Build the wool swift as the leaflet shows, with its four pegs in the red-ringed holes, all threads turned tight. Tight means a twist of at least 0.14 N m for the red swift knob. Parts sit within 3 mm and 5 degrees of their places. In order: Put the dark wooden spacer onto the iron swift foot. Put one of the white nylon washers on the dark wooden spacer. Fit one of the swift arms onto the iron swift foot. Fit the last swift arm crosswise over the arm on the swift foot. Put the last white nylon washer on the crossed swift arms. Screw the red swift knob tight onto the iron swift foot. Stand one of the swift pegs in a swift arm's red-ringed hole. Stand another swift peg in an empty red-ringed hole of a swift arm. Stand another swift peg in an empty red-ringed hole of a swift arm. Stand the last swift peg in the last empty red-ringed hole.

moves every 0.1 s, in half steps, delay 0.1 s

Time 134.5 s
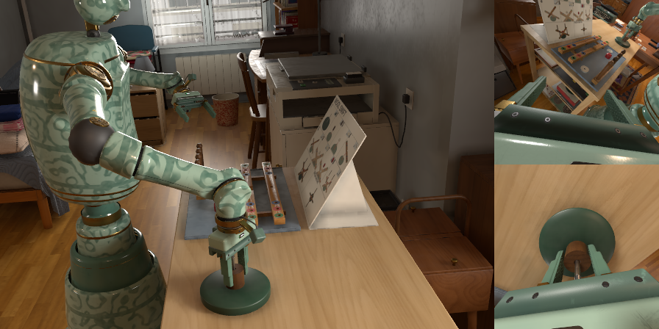C522 R483666488500600499440500420059e418580487 L449636705551547428422490438110e350595750

hold
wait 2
R500484500
R500466500
R498438501
R498416504499500498500
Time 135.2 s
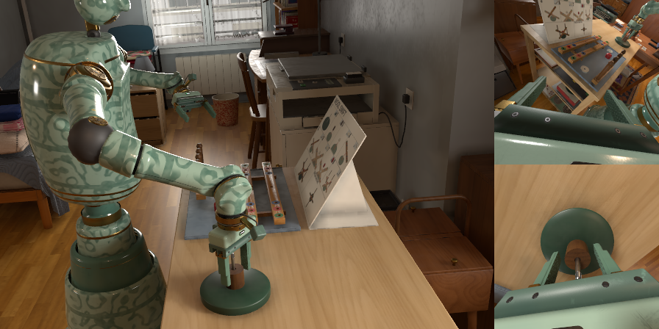C522 R483663488500600500440500420063e417579487 L449636705551547428422490438110e350595750

R492410522500494497500
R484420545499488496497
R480452572499482493500
R474484591498478491500
R472510598498476491500
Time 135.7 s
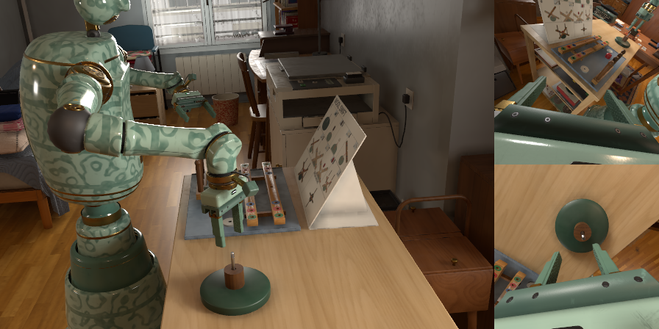C522 R480643497504600499446501416060e409571484 L449636705551547428422490438110e350595750

R473522599497476490500
R476526600499476488500
R481526599500474490500
R487528601500472490500
R493528602499472488500
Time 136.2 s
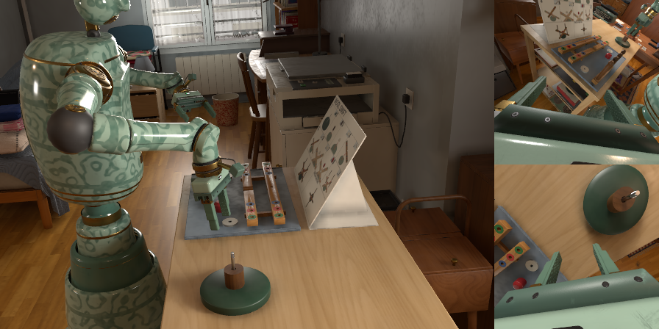C522 R474648524514599498467503406060e410573485 L449636705551547428422490438110e350595750

R499528602497472487500e556538520
R505528600497472487500
R511526598497472487500
R511530598499472488500
R514524586499476488500
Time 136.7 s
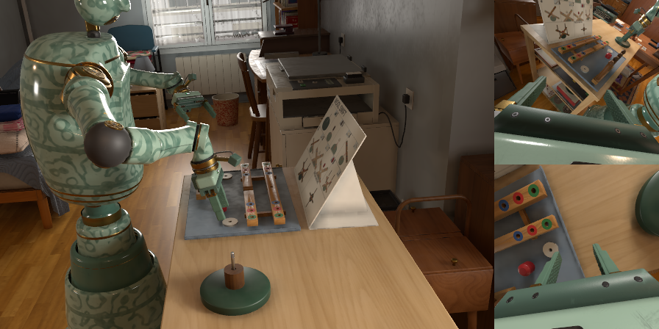C522 R475656551526597500493502400060e426584491 L449636705551547428422490438110e350596750

R511520570498480491500
R508514549498486494500
R503508530499490496500
R500504513
R500500503
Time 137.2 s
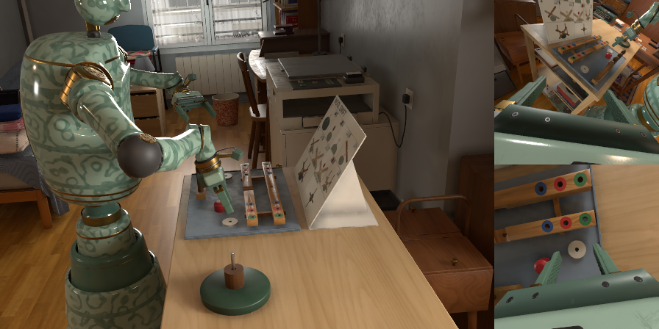C522 R478661568532595503510500400060e437594500 L449636705551547428422490438110e350595750

hold
hold
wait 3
R502516499
R503532500
R503546500
